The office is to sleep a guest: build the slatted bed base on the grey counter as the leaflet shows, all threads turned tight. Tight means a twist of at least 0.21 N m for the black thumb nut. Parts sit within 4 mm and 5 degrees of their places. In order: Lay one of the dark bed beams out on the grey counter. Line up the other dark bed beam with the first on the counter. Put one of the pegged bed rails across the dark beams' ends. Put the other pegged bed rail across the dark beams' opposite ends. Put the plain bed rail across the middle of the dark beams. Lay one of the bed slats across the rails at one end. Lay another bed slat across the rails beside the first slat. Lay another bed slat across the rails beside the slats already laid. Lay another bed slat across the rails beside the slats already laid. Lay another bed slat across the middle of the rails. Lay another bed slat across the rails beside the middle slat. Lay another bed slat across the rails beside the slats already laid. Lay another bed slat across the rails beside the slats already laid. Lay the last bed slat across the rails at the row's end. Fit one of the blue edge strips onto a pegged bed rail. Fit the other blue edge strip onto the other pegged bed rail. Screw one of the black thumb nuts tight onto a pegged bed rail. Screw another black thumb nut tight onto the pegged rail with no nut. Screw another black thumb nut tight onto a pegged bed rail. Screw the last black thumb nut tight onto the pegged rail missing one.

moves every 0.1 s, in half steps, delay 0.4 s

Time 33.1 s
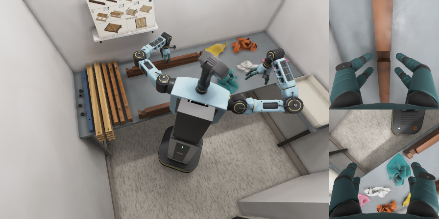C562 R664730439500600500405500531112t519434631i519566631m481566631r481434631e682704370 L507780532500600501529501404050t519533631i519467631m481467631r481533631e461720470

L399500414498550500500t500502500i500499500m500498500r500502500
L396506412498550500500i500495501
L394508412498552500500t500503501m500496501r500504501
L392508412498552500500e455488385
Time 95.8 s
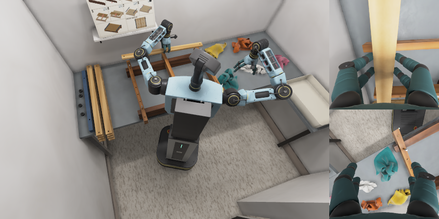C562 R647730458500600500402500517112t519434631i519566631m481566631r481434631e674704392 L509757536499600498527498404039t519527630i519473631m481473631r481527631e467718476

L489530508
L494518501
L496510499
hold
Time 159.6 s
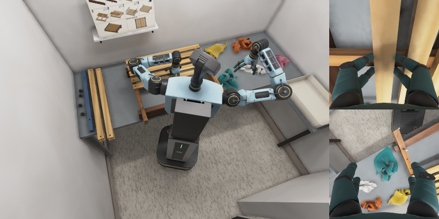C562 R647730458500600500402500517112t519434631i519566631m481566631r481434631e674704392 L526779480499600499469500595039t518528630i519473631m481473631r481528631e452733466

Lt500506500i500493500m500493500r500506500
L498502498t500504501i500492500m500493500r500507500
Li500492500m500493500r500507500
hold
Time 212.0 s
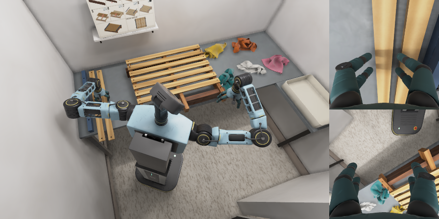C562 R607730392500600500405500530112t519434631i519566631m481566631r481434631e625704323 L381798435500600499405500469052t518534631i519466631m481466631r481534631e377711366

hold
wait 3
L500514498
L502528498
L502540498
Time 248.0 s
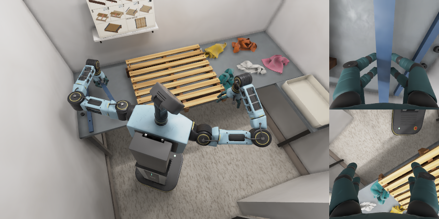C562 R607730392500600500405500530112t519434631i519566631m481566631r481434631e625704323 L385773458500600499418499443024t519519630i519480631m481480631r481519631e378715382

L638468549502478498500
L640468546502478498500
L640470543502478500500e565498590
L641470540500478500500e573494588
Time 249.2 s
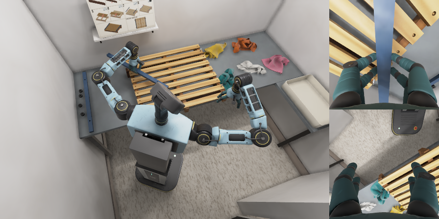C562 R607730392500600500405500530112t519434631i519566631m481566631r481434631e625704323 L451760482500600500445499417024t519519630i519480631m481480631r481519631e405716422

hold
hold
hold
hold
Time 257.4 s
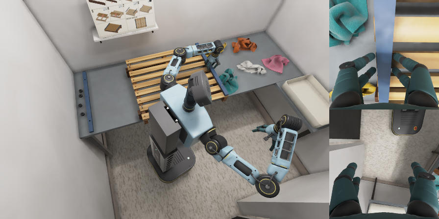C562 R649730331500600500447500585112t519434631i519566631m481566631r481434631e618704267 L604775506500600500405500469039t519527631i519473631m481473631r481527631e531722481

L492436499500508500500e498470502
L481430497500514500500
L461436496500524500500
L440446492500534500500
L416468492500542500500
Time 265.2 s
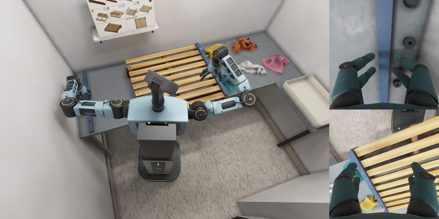C562 R584730440500600500400500502112t519434631i519566631m481566631r481434631e622704380 L344796439500600500405500469039t519528631i519473631m481473631r481528631e368717371

L502544498
L500530498
hold
hold
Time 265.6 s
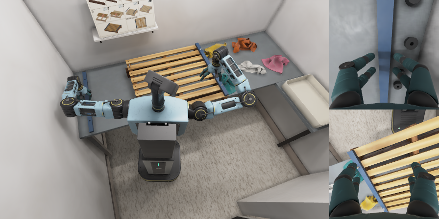C562 R584730440500600500400500502112t519434631i519566631m481566631r481434631e622704380 L345799439500600500405500470039t519528631i519473631m481473631r481528631e368717371

L502500498t500495500i500506500m500506500r500494500
Lt500498500i500504499m500504499r500496499
Lt500489498i500519495m500518495r500482495
Lt500496500i500505500m500504500r500496500
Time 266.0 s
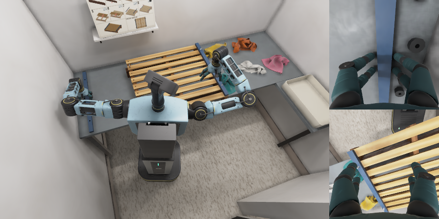C562 R584730440500600500400500502112t519434631i519566631m481566631r481434631e622704380 L345804439500600500405500470039t519528631i519473631m481473631r481528631e369718373

Lt500500501i500498501m500498501r500503501
Lt500491497i500515495m500515495r500484495
Lt500479491i500532484m500532484r500467484
Lt500472486i500541475m500541475r500458475
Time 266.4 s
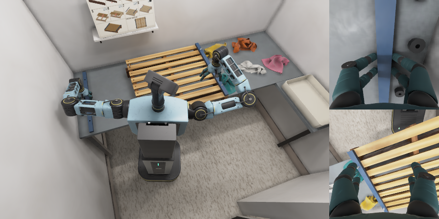C562 R584730440500600500400500502112t519434631i519566631m481566631r481434631e622704380 L345804439500600500405500469028t519523630i519479630m481479630r481522630e369718373

hold
Lt500474488
Lt500475488
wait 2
Lt500487495i500522490m500522490r500478490
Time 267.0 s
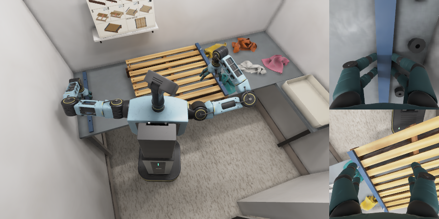C562 R584730440500600500400500502112t519434631i519566631m481566631r481434631e622704380 L345804439500600500405500469024t518520629i519481630m481480630r481520630e369718373

Lt500499500i500499500m500499500r500499500
Lt500502500i500498500m500498500r500502500
hold
Lt500492498i500516495m500515495r500485495
Lt500480493i500532485m500531486r500468486
Lt500472487i500542475m500541476r500458475
hold
Li500540475
hold
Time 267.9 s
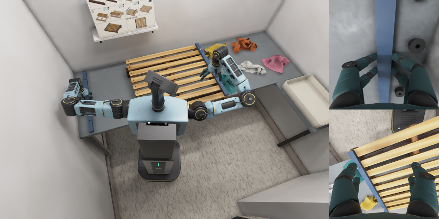C562 R584730440500600500400500502112t519434631i519566631m481566631r481434631e622704380 L345804439500600500405500469025t519521630i519480630m481480630r481521630e369718373

hold
L523484503
L546468512
L578448521
L599434526
L613426530
L620424531
L624424533
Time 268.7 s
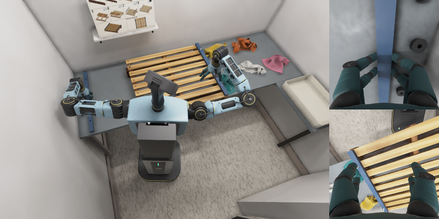C562 R584730440500600500400500502112t519434631i519566631m481566631r481434631e622704380 L347803440500600499405500469023t518520629i519481630m481481630r481520630e369718372

L626426532500498498500
L626428530
L628432530
L630434530500496498500
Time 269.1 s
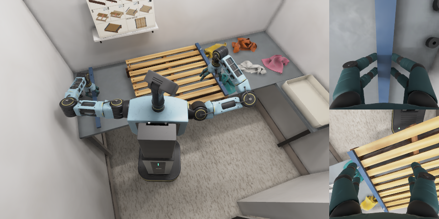C562 R584730440500600500400500502112t519434631i519566631m481566631r481434631e622704380 L364792445499600500405499469023t518520629i519481630m481481630r481520630e368716371

L632438530498494498500
Re500502500 L632438530498492498500e518506580
L632438531498490498500e523502588
L630436530500490498500e529498591
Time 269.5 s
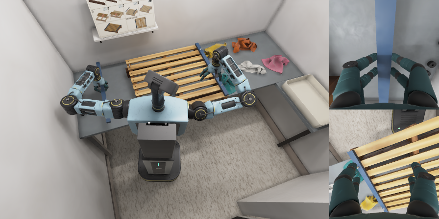C562 R584730440500600500400500502112t519434631i519566631m481566631r481434631e622704380 L384781450500600500405499468023t518520629i519481630m481481630r481520630e369717376

L631438528500490500500e534492594
L632442521500492498500e544494595
L633448513e550492594
L635460499500500498500e551494586
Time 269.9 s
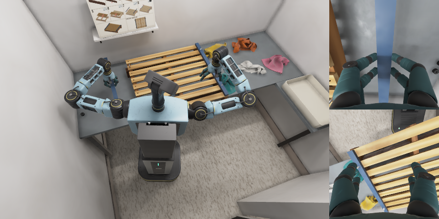C562 R584730440500600500400500501112t519434631i519566631m481566631r481434631e622704380 L405771455500600499406500465023t518520629i519481630m481481630r481520630e371719388

L629476483500508498500
L609494470500514498500
L582506464500516498500
L548516471500512498500
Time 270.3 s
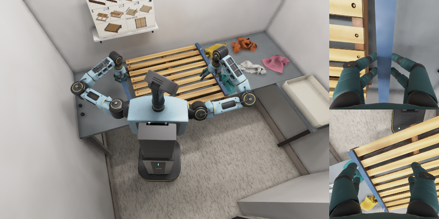C562 R585730440500600500400500502112t519434631i519566631m481566631r481434631e622704380 L426761460500600498408499460023t518520629i519481630m481481630r481520630e377718403

L522518483
L505516491
L499512496
hold
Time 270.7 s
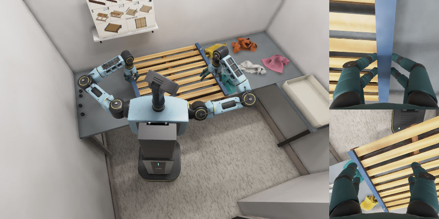C562 R585730440500600500400500502112t519434631i519566631m481566631r481434631e622704380 L445759457500600498406499465023t518520629i519481630m481481630r481520630e384717413

hold
hold
hold
hold
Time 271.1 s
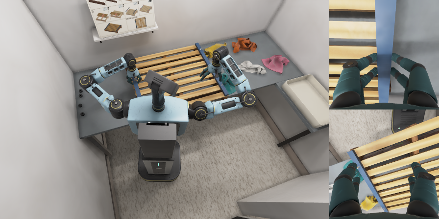C562 R585730440500600500400500502112t519434631i519566631m481566631r481434631e622705380 L448762455501600498405500468023t518520629i519481630m481481630r481520630e385719414

hold
L498500498
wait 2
L496498499
L496500499
L496504499
L496506499
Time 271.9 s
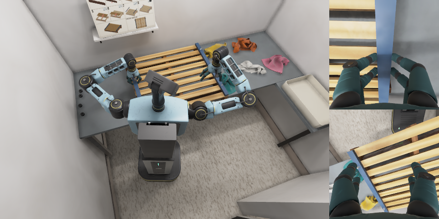C562 R585730440500600500400500502112t519434631i519566631m481566631r481434631e622705380 L448763455501600498405500468023t518520629i519481630m481481630r481520630e385719414

L498508498
L498510498
L499510496
L497508496
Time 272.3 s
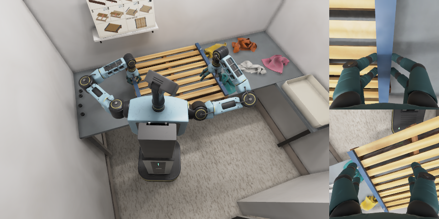C562 R585730440500600500400500502112t519434631i519566631m481566631r481434631e622705380 L447763455501600498405500468023t518520629i519481630m481481630r481520630e384719413

L497508496
L498508498
L500510498
L500510498
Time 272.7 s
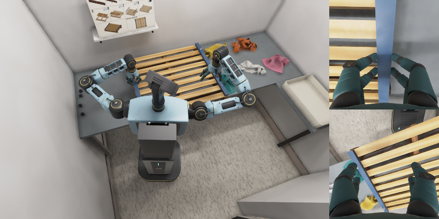C562 R585730440500600500400500502112t519434631i519566631m481566631r481434631e622705380 L447765455501600498405500468023t518520629i519481630m481481630r481520630e384720413

L500512498
L498512498
hold
hold
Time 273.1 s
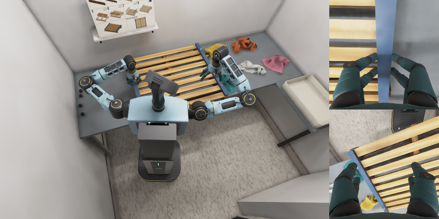C562 R585730440500600500400500502112t519434631i519566631m481566631r481434631e622704380 L447766455501600498405500468023t518520629i519481630m481481630r481520630e384720413

hold
hold
L500512498
L500524498502500500500
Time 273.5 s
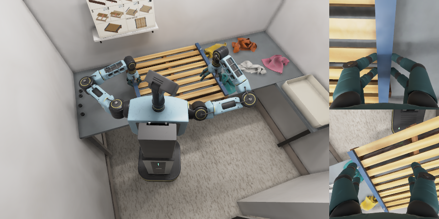C562 R585730440500600500400500502112t519434631i519566631m481566631r481434631e622705380 L447769455501600498405500468023t518520629i519481630m481480630r481520630e384721413

L500534498
L499540496502502500500t500480492i500532483m500532484r500468483
L500542498t500493498i500512496m500512496r500488496
L500528500500500500500t500501500i500499500m500499500r500501500
Lt500503500i500497500m500497500r500503500
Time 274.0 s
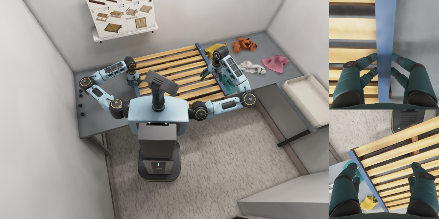C562 R585730440500600500400500501112t519434631i519566631m481566631r481434631e622704380 L447770455501600499405500468023t518520629i519481630m481481630r481520630e384721412

Lt500503500i500497500m500496500r500503500
hold
hold
L499498496t500501501i500497501m500498501r500502501
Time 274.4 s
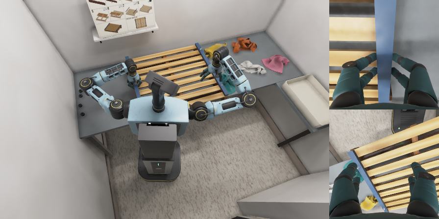C562 R585730440500600500400500501112t519434631i519566631m481566631r481434631e622704380 L447774455500600500405500468027t518522629i519479630m481479630r481522630e384723412

Lt500502501i500496501m500497501r500503501
Lt500502501
Lt500502501
hold
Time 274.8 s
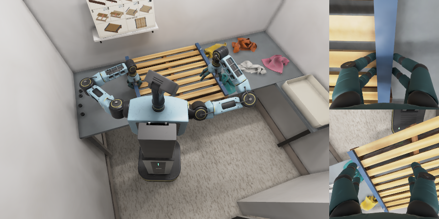C562 R585730440500600500400500502112t519434631i519566631m481566631r481434631e622705380 L447775455501600500405501468031t518524629i519477630m481476630r481524630e384723412

Li500499500m500499500r500501500
hold
hold
L498492498
L498486498
